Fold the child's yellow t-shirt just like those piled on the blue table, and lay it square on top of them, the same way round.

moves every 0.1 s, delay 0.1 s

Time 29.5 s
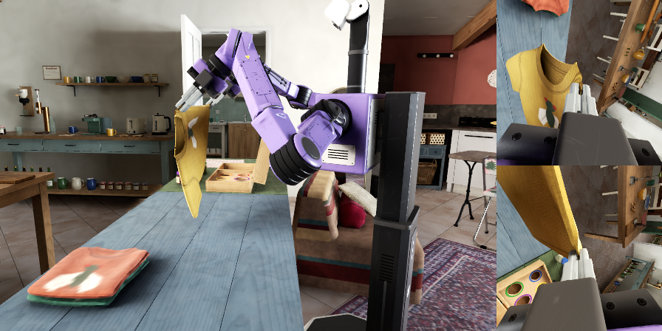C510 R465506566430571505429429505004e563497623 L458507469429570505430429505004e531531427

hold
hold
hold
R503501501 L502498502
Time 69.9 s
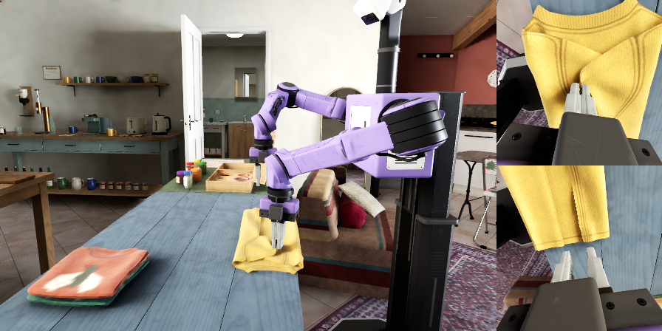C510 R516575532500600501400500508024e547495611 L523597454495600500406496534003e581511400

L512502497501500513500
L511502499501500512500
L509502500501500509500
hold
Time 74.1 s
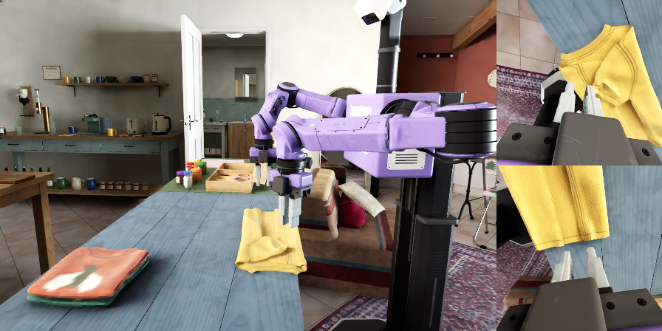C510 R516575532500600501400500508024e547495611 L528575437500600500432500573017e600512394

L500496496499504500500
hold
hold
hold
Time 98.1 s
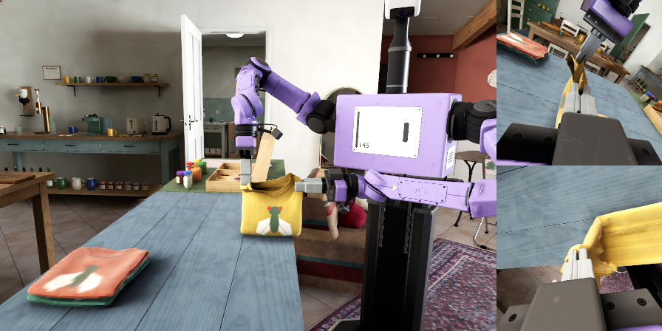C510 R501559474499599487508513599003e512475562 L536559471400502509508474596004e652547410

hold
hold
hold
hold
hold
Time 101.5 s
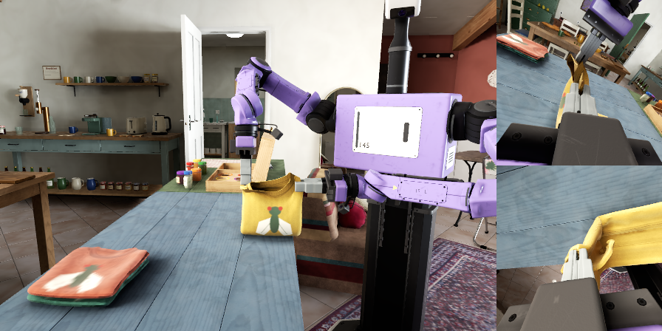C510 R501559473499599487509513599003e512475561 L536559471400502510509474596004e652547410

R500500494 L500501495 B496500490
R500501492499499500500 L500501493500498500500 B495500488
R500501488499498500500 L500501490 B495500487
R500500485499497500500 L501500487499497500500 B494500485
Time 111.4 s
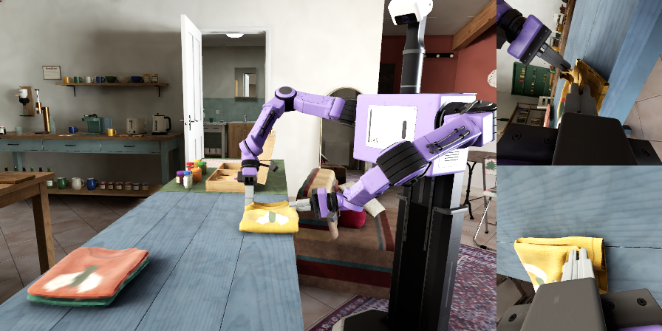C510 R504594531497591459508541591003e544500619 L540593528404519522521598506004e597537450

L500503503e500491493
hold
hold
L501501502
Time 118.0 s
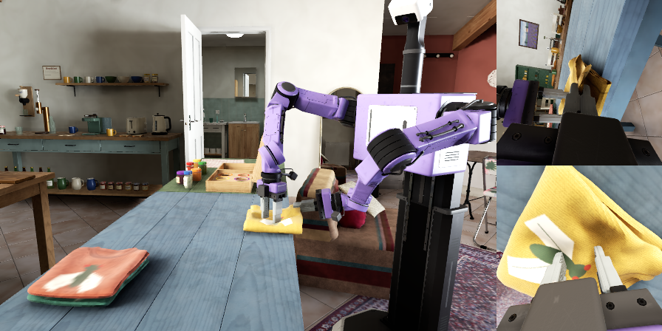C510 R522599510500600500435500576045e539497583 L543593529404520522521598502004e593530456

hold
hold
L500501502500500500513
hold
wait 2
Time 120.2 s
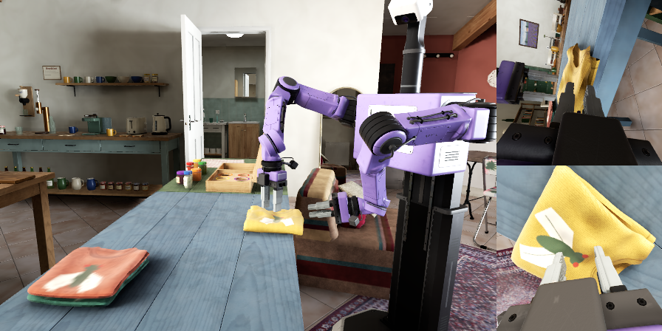C510 R522588510501600500435501576045e540491586 L556595521404520522521598503017e589520462

R500486503 L501503485
hold
hold
hold
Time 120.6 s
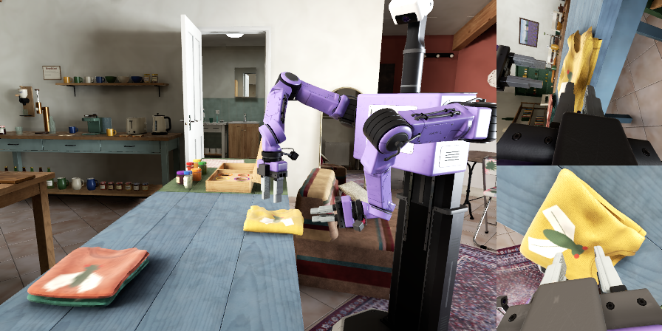C510 R522582510501600500435501576045e542488587 L557596514404520522521598503017e590518459

hold
hold
hold
Re496514487
Re492525494
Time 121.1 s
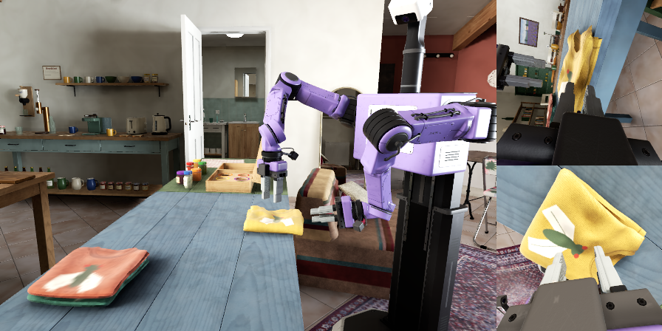C510 R522581510501600500435500576045e542488587 L557596514404520522521598503017e590518459

Re489536501
Re488543501
Re489547500
Re491548497
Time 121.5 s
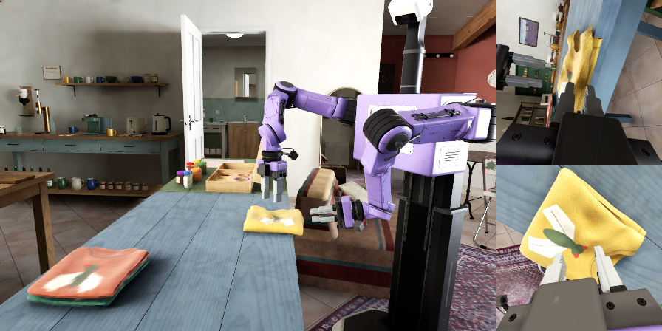C510 R523581510501600500435501576045e539496592 L556596514404520522521598503017e590518459

Re493550494
R499501502e495548492
R500501503500500501531e498544490 L500501501499500500540
R502501507501498504500 L500501498499500500540
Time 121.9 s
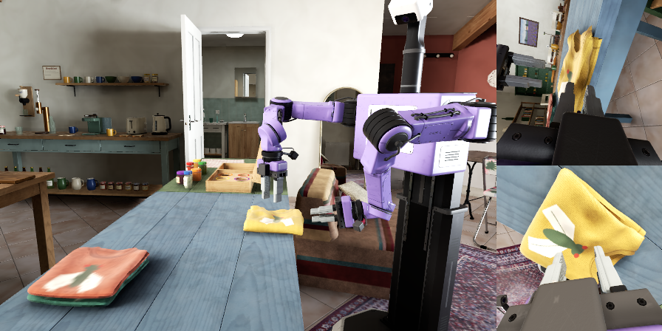C510 R522581510501600500435500576045e537510597 L557596514404520522521598503017e590518459

R505501511502495507500 L500500494499500500540
R508501514504492510500 L499500490499500500518
R510501516504490512500 L499500487
R511500517505489513500 L498500484499500499500
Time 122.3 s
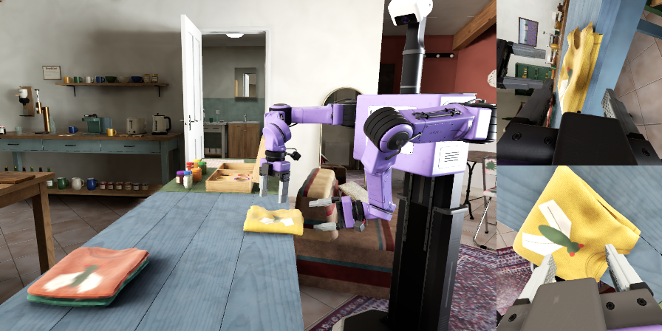C510 R524582513494600502432494573076e537517599 L556596511404520522521598502075e590518458

R511500517505489514500 L498500482
R512500517506488514500 L498500481499500499500
R513500517506488514500 L498500480498500499500
R514500517507487515500 L498500479
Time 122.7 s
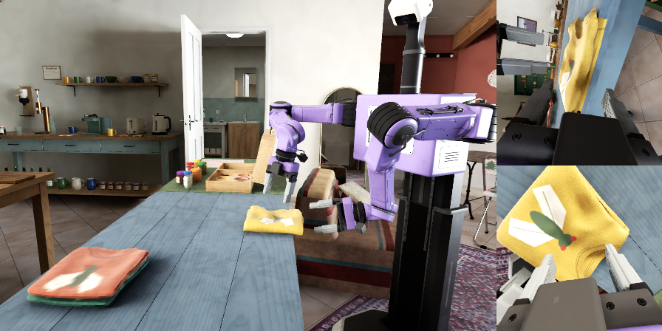C510 R527581517479598506425480563076e537515602 L556595506405521522522598501075e591515455

R514500517507487515500e498495482 L497500478498500498500
R514500516507487516500e497495482 L497499479
R515500515507486516500e497496479 L497499480499500498500e511486478
R516499513507486517500e497495475 L498499482499500499500
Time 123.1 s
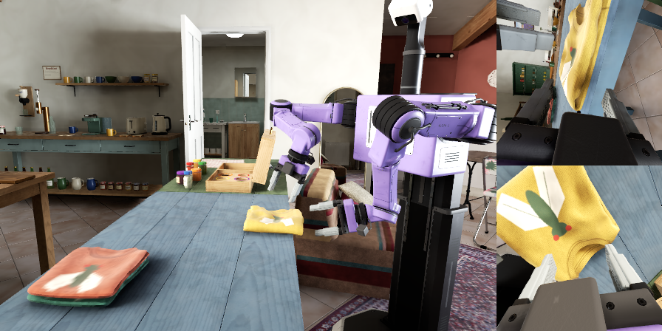C510 R531581522463592509422464551076e538513603 L555595499405523521524597499075e593511451

R517499513507486517500e497494472 L498501483499500499500
R517498511507486517500 L499500485499500499500
R517498510507486517500 L498500487
R517499509507486517500 L499500492499500499500
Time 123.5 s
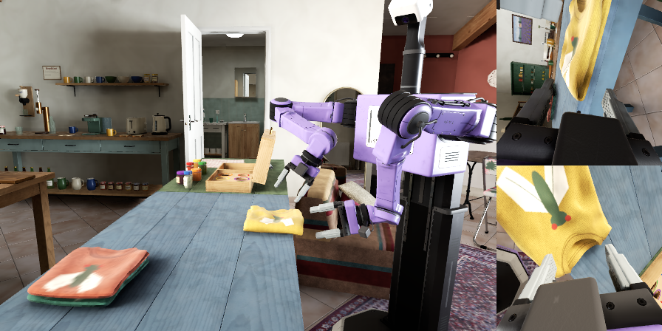C510 R536580525445583508424447536076e537511601 L554595493405525521525597498075e595508448

R518500508507486518500
R519501507507488518500
R521504505506489517500e501493445
R523508504506490516500e504496439
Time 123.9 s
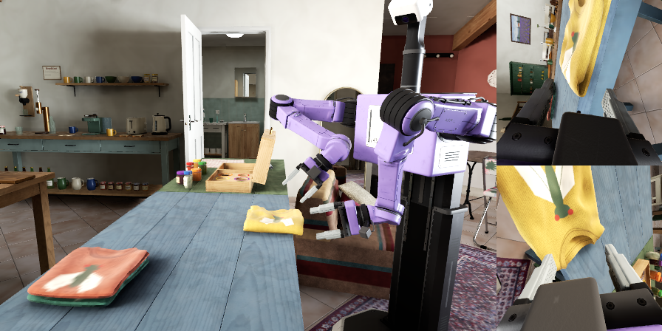C510 R542580527430571505431431521076e537509594 L554595491406526521526597498075e595506447

R524512503506491516500e507497433
R524515503506491516500
R523516502506491516500e520493421
R521517501505491515500e528492420
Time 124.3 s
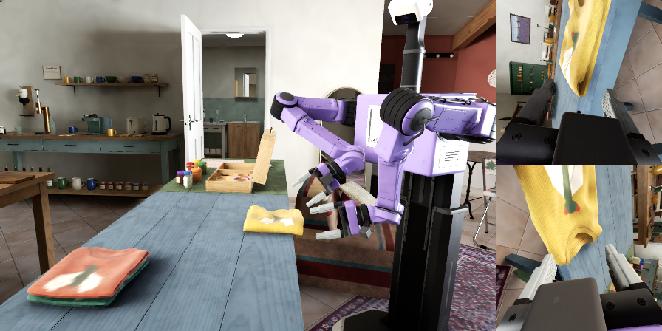C510 R549583527419558501442419510076e538507578 L554595491406526521526597498075e595506447

R519517500505492515500
R515517500505493514500
R512517499504494514500
R509517499502496513500
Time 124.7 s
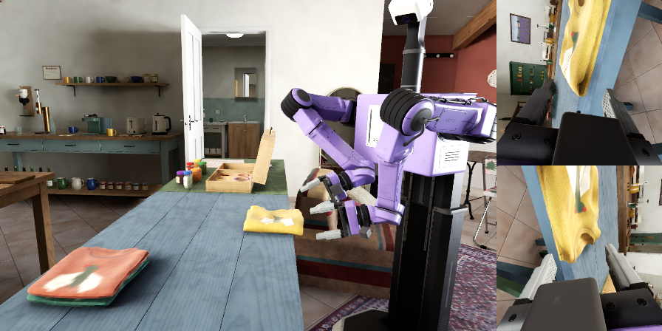C510 R554588527411545497455411501076e547504555 L554595491406526521526597498075e595506447

R507517499499498513500e531520459
R505517498497499513500e528522466
R504516498497500512500e525525473
R504513498497500509500
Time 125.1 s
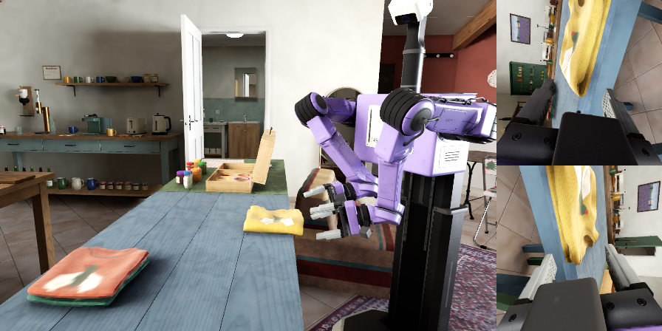C510 R556593526405531494469405500076e557508540 L554595491406526521526597498075e595506447

hold
hold
hold
hold
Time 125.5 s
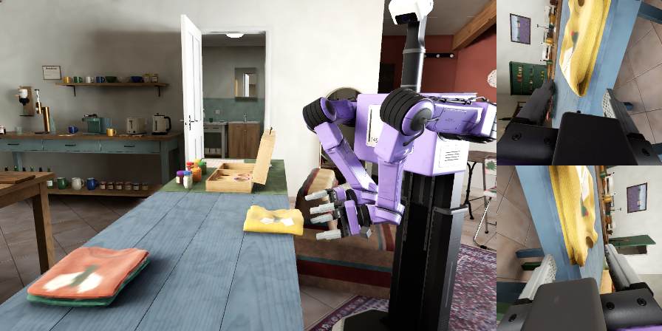C510 R556595525403525494475403502076e563512534 L554595491406526521526597498075e595506447

hold
hold
hold
R503501501
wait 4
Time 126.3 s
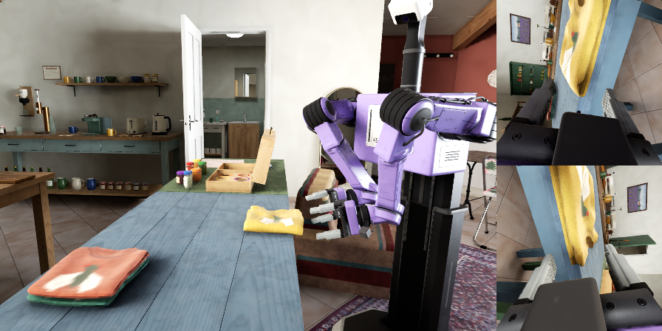C510 R557595525403525494475403502076e564512534 L554595491406526521526597498075e595506447

R497503502 L496502503
R493504502 L491503503
R487505503 L486505504
R483506503e477509521 L482505504
R480507504 L479506504
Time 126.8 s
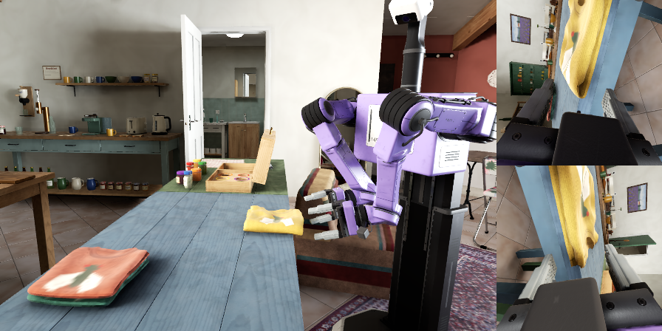C510 R555595525403525494475403502076e562512535 L552595491406526521526597498075e595506447

R479507504 L477506504
R478507504 L477506504
R479507504 L478506504500501500500
R482506503 L481506503
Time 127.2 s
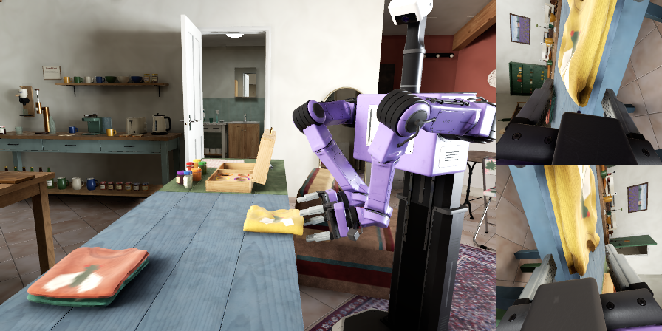C510 R548597525403525494475403502076e555515542 L545597492406525521526597498075e594507449

R485505503501499500500e484508521 L484505503
L489504502
R495502502 L494502502
hold
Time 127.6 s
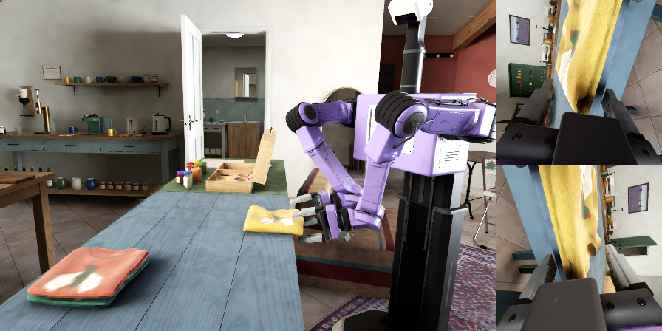C510 R543599526403525494475403502076e550516548 L540598493406526522526597498075e594508450

R501501502
hold
hold
R502501502499500500495 L500500502500500501495
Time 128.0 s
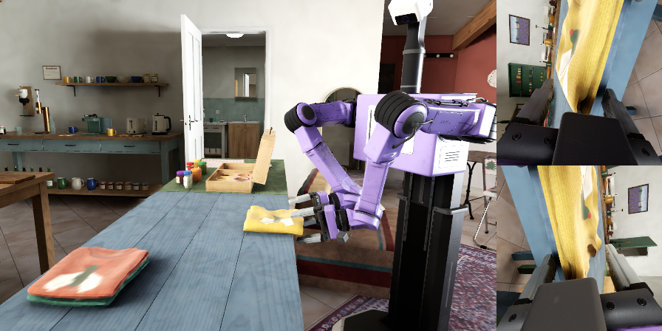C510 R542599526403525493475403501076e550517549 L539598493406526522526597498075e593508450

hold
R502501502500500500495 L501501502500500500495
hold
R501501501500500500495 L501501502500500500495
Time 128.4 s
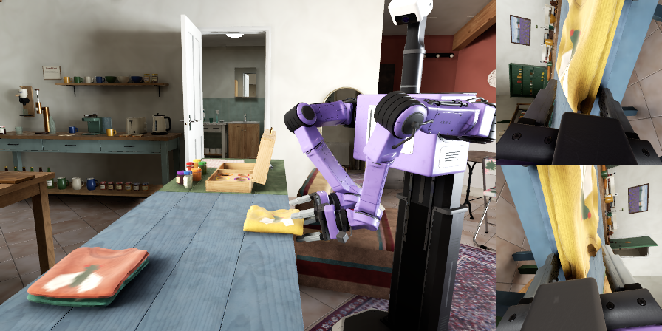C510 R542599526404525493474403502067e550516548 L539598493406525522525597498065e593508450

hold
R501501501500500500495 L500500501500500500495
R502501502
R502501502500500500495 L500500501499500500495
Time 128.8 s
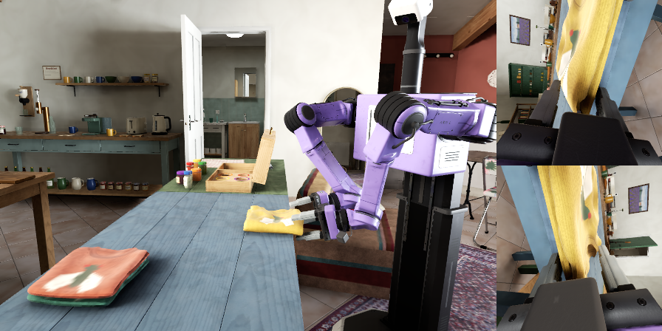C510 R542599526404526493474403501057e550516549 L539599493406525522526597498055e593508450

hold
R502501502499500500495 L500500502500500501495
hold
R501501502500500500495 L500501502500500500495
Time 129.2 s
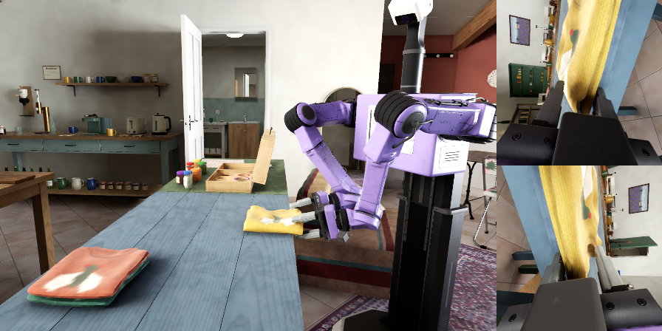C510 R542599526404526493474403502047e550516549 L539598493406525522525597497045e593508450

hold
R501501502500500500495 L500501502500500500495
hold
R502501502500500500495 L500500502500500500495
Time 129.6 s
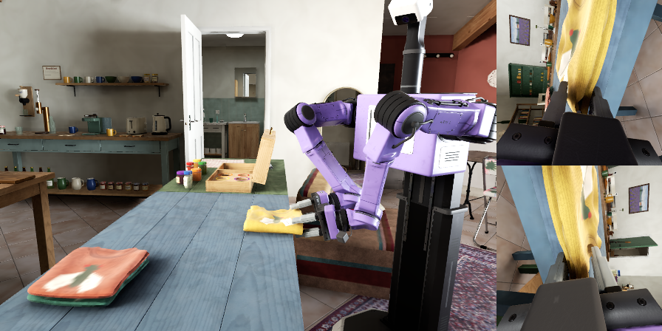C510 R542599526404526494474403501037e550516549 L539599493406525522526597498035e593508450

hold
R502501501500500500495 L501500501500500500495
hold
R502501501499500500495 L500501501500500500495
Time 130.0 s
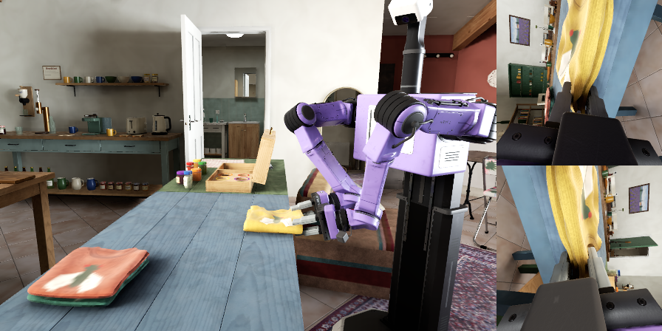C510 R542599526404526494474403501027e550516549 L539598493406526522526597498025e593508450

L500501502
R501501502500500500495 L500501502499499500495
hold
R501500502500500500495 L500500502500500501495
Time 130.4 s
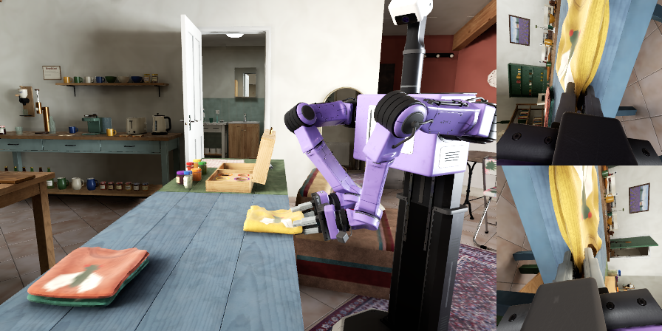C510 R542599526404526494474403502017e550516549 L539599493406526522526597497015e593508450

hold
R502501502500500500497 L500500501500500500497
R502501502 L501501501500500500500
R502501502500500500497 L501501501500500500497
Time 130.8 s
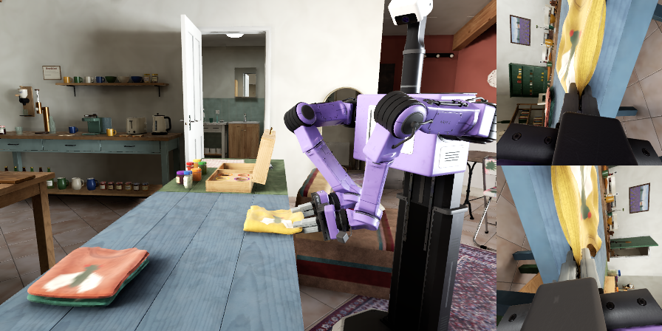C510 R542599526404526494474404501009e550516549 L539598493406525522526597498008e593508450

hold
hold
L500500502
hold
L500500502
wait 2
R501498501 L500497501
R500495501e500493499 L499494502500500499500e506492488
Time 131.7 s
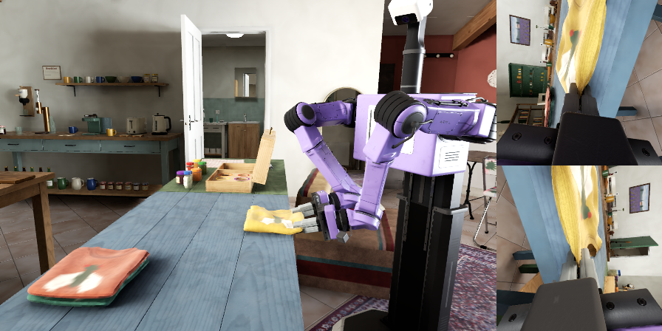C510 R542599526404526494474404501008e550516549 L539598493406525522526597498007e593508450

R500491501499500499500e501487499 L498491502e507490487
R499488502499500498500e500484501 L498488502499500498500
R499487502499500497500e497481505 L497486502499500497500
R498485502500500497500e494482510 L497485502499500497500
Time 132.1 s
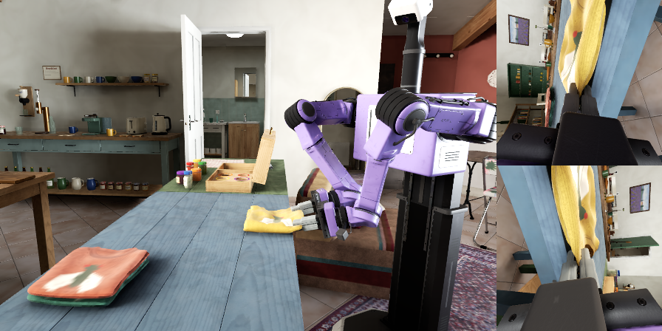C510 R542596526404527494473404502008e550513548 L539596493406526522527596498007e594505449

R498485502500500496500 L496484502500500496500
R497483502499500495500 L496483502500500495500
R497482502499500494500 L496481502500500494500
R497481502499500494500 L496481502499499493500
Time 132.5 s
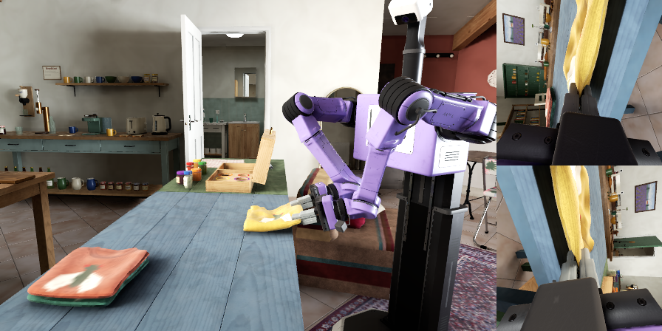C510 R541592526405531494469405502008e548507552 L538591493407531522531595497007e595499449

R496481502499500493500e489484528 L496480503499499493500
R495481502499500493500e489484530 L495480503499499492500
R494480503499500493500e490484532 L494479503499500492500
R493480502499500493500 L493479503499500492500
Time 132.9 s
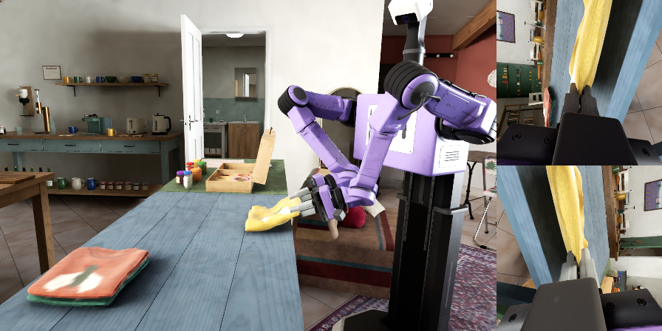C510 R539586526408538494462408503008e544501561 L537586493410537521538593497007e598490450

R493479502499500493500 L492479503499500493500
R492479502499500493500 L492478503500500493500
R492479503499499493500 L491478503500500493500
R491480503499499493500 L490479503500500493500
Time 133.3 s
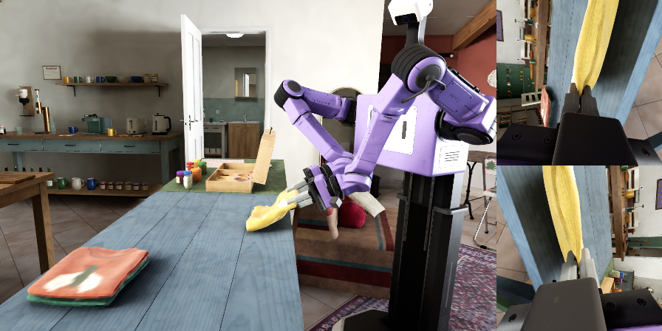C510 R537579526411545494454411503008e541495573 L534579493413545521545589496007e602481451

R490481503499500493500 L490480504499500493500
R490482503499500493500e500491525 L490480504499500493500
R490483503499500494500e500493523 L490481503499500493500
R489483503499500495500e501494520 L490482503499500494500
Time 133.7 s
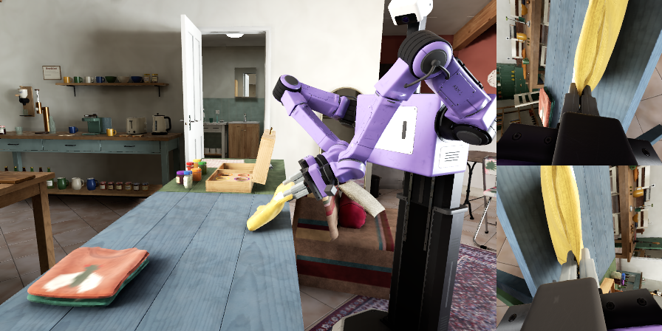C510 R534573526415552493448415504008e541490584 L531573493417551521551586496007e606473454

R490484503500500495500 L490483503500500494500
R490485503500500495500 L490484503500500495500
R491487503500500495500 L491485503500500495500
R491489503499500496500 L492487504499500495500
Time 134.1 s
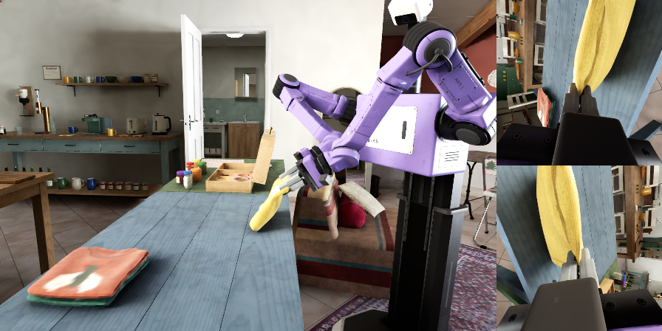C510 R531568527418557493443418504008e542488594 L528568493420556520557582495007e610467457

R492491503499500497500 L493489504
R493492503 L494491504499500497500
R495495503500500498500 L496494503500500498500
hold
